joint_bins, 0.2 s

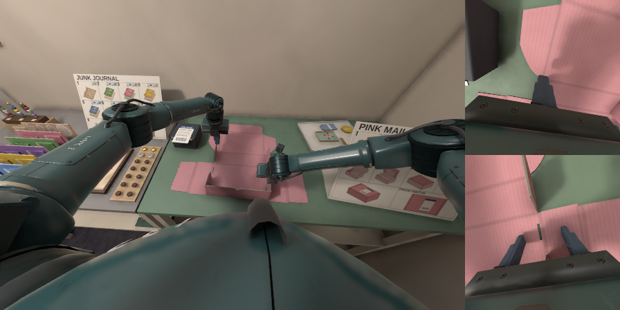R joints 83 21 -124 96 -134 53 96, 485 -78 18, 43 3 -90, 7 -100 0, 70. L joints 75 15 -95 43 -95 72 33, 612 167 57, 4 1 -100, 5 -100 -1, 0. Torso joints 453. Base. Head 9 50. Camera 102 12 577, 64 10 -76, 16 -99 0

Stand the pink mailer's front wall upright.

128 128 128 128 128 128 128 163 128 128 128 129 128 128 128 0 128 128 128 128 128 128
